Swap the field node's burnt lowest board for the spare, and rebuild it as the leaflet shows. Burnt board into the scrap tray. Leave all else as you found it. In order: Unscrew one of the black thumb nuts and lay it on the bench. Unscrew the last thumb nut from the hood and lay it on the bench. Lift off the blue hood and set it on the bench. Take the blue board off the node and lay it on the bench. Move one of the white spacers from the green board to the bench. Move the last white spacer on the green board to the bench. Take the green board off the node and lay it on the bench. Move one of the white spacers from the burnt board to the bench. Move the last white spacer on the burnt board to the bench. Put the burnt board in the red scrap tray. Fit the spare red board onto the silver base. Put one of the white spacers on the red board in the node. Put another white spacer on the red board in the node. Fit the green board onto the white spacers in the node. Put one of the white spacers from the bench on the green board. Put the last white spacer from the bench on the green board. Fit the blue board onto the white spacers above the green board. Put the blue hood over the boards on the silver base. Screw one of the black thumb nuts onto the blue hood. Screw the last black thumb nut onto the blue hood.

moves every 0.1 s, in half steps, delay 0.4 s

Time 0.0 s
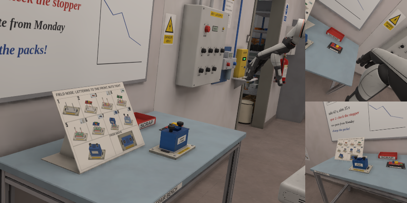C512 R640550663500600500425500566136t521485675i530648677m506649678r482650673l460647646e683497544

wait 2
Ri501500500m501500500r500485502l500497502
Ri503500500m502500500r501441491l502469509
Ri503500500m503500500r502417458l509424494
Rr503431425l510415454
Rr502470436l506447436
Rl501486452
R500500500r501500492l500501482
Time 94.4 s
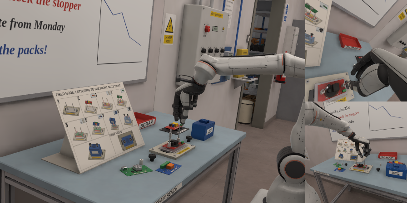C512 R539596614499600505471495595017t521547677i533586678m509586678r486557594l470555585e653526551

R502542499
R502532499
R503528501
R501516502
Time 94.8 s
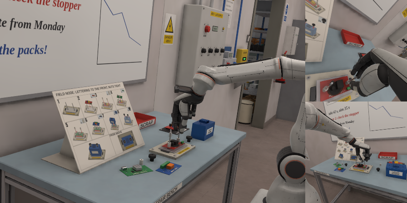C512 R539610615499600505471495595017t521547677i533586678m509586678r486557594l470555585e651526551

hold
hold
Ri500497500m500498500
Ri500494500m500495500
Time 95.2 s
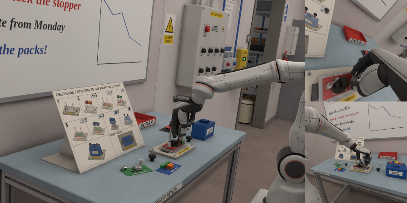C512 R539617614499600505471495595018t521547677i533586678m509586678r486557594l470555585e649526552

hold
Ri500494500m500495500
Ri500494500m500495500
Ri500494500m500495500
Ri500495499m500495500
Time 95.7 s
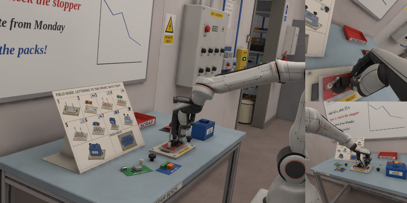C512 R539617614499600505471495595013t521547677i533581678m509582678r486557594l470555585e649526552

Rt501503500i500498499m500500499
Rt501506499i499497499m500499499r500500496l500501497
Ri499498499l501500496
Rt501506499i499496499m500497499r500500496l501500496
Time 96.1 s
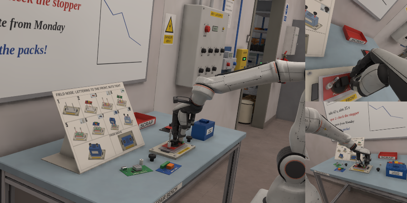C512 R539617615499600505471495595008t521547677i534575679m509576678r486557594l470555585e649526552

Rr500500496l501501496
Rm500498499r500500496l500501497
Rr500501496l500501497
R502500499l500501498
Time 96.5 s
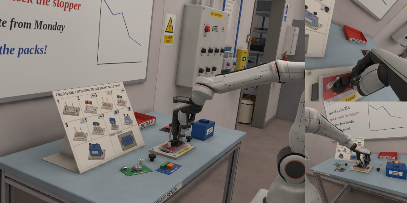C512 R539617614499600505471495595006t521548677i534575678m509577678r486557590l470556581e649526552

R502494499r500502498
R501486502r499502498
R501470502m500497499
R503454501t500504499
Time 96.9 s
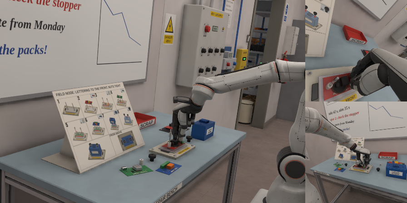C512 R539617614499600505471495596006t521549677i534575679m509577678r486558585l470557577e649526552

R502446499
R502448499
R500448500
R502450499
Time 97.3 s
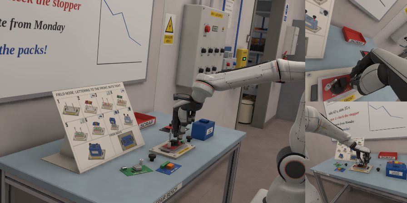C512 R539611615499600505471495595004t522550677i534575679m509576678r486559584l469558576e651526551

R502448499
R501450497
R496458483500496500500
R493472461500490500500
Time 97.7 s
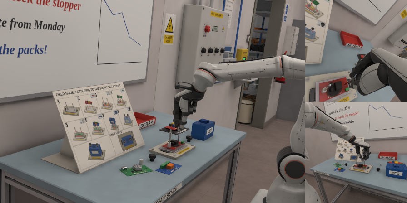C512 R539600614499600505471495595004t522550677i534575679m509576678r486559584l469558576e653527551

R485488433500484500500t499503499m500499499
R479504410500480500500t499502499i499497499r500500501
R479512398500476500500l501499501
R477514397497476499500t500503499
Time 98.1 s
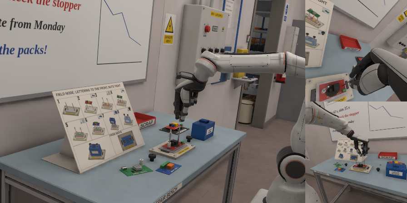C512 R538591610498600505467495594004t522550677i534574678m509576678r486559584l469558576e655527550

R479520398497476499500t500504499
R477528399496476501500l500500499
R479534403496478501500r500500499
R477540404496478501500
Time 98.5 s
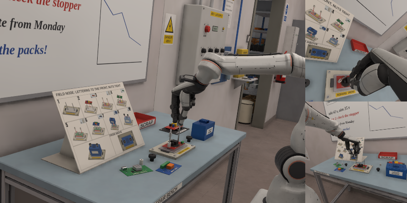C512 R533593589498600506452494588004t521549676i534574678m509576677r486559585l470557577e658527552

R479544405497478499500
R480546404497478499500
R480544404496476501500
R479544405496476501500
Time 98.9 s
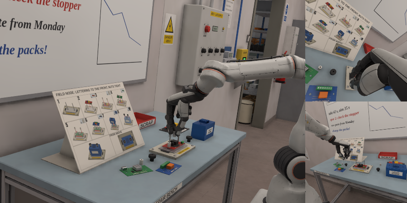C512 R528600567497600505438494578004t521549676i534574678m509576677r486559584l469557576e656527555

R477546404497478502500
R479544405497478502500
R480542412497478499500
R484538424497480499500
